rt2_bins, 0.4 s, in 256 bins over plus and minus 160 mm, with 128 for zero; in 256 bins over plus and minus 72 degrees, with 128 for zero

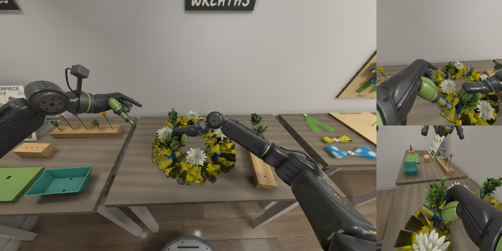R 450 63 101, -40 38 -84, 53 84 13, 0, tips 22 41 123, 18 56 124, 7 43 74, -10 40 66, -22 39 59. L 492 197 267, 6 -70 -71, -100 -9 1, 72, tips 15 12 123, 15 -105 124, 6 -43 75, -10 -40 66, -21 -39 59. Base. Camera 107 2 544, 75 0 -66, 0 -100 0

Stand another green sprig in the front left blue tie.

0 128 128 120 128 128 128 255 128 128 128 128 128 128 128 128 128 128 128 128 128 128 128 128 128 128 128 128 128 64 128 128 128 128 128 128 128 128 128 128 128 128 128 128 128 128 128 128
